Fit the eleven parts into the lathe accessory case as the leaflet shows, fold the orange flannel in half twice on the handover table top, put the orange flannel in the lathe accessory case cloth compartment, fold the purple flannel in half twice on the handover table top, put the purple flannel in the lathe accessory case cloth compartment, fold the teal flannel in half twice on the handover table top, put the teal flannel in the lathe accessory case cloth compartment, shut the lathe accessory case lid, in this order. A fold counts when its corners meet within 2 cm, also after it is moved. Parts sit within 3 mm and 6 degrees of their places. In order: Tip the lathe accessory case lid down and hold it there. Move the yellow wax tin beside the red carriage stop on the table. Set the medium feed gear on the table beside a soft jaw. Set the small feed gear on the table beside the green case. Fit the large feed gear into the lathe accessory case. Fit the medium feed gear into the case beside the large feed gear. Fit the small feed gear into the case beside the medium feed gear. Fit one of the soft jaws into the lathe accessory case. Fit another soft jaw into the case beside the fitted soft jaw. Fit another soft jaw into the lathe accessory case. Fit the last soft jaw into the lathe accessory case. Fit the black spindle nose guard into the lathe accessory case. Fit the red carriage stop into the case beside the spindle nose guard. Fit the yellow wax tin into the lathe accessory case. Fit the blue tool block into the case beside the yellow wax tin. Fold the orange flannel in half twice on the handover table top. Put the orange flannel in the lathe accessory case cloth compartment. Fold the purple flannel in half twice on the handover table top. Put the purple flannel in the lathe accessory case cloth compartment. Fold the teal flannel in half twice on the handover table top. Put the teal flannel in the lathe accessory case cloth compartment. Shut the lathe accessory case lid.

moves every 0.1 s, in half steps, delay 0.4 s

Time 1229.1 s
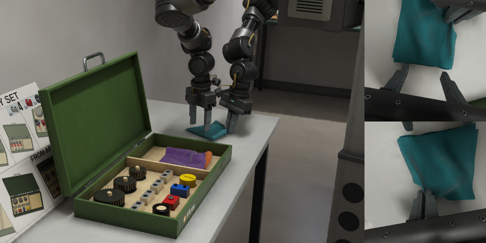C519 R551661686484599498432490573004e577556738 L525654675502600502558501419070e498548631

L499510502499506502500
L499516502
L500522500
L500522500
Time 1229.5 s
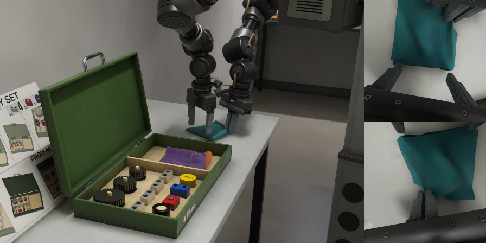C519 R551661686484599498432490573004e577556738 L525655676500600501555501416090e500548633

L500518500
L500514500
L498510499
L500506500
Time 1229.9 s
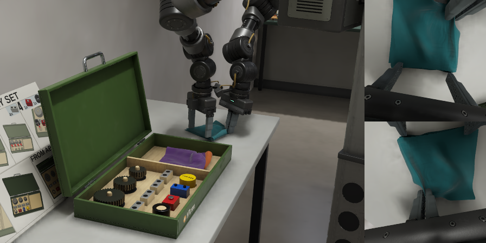C519 R551661686484599498432490573004e577556738 L525659676499600501553501415090e501550633

hold
L500504500500500500500
hold
hold
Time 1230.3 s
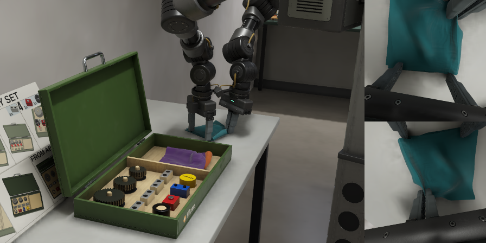C519 R551661686484599498432490573004e577556738 L525661676499600501553501415090e503552633

hold
L498504501500500500503
L498504501500500500506
L497504503
L497504503498502499504
hold
L499504504500502500503
